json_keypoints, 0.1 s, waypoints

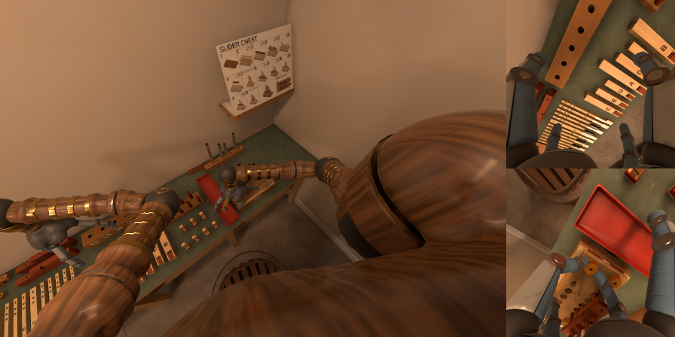R 482 -112 841, 1 -8 -100, 100 5 0, 19, tips 0 -19 178, 129 0 170, 1 19 178, -125 0 174. L 536 542 980, 0 0 -100, 0 -100 0, 195, tips 0 110 179, 110 0 179, 0 -110 179, -110 0 179. Base. Head -25 56. Camera 101 -30 1716, 50 -24 -83, -42 -91 0
{"right": {"points": [480.7, -102.0, 960.7, 462.2, -112.7, 841.1, 500.9, -110.8, 841.2], "thumb": [0.0, -19.2, 178.2], "index": [128.9, -0.1, 169.7], "middle": [0.8, 19.2, 177.9], "ring": [-124.8, -0.1, 173.6]}, "left": {"points": [536.6, 541.6, 1099.9, 536.3, 433.9, 979.9, 536.4, 649.3, 979.9], "thumb": [0.0, 109.7, 178.8], "index": [109.8, 0.0, 178.8], "middle": [0.0, -109.8, 178.8], "ring": [-109.8, 0.0, 178.8]}, "base": [0.0, 0.0, 0.000], "head": [-0.438, 0.980]}

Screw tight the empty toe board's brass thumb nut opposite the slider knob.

{"right": {"points": [485.8, -95.8, 961.0, 473.2, -105.3, 841.4, 497.6, -106.1, 841.4], "thumb": [0.0, 11.9, 156.4], "index": [116.5, -0.1, 176.0], "middle": [0.2, -22.9, 144.7], "ring": [-129.3, -0.1, 170.5]}, "left": {"points": [536.2, 540.8, 1100.4, 536.0, 433.1, 980.5, 536.1, 648.5, 980.4]}, "base": [0.0, 0.1, 0.000], "head": [-0.435, 0.980]}
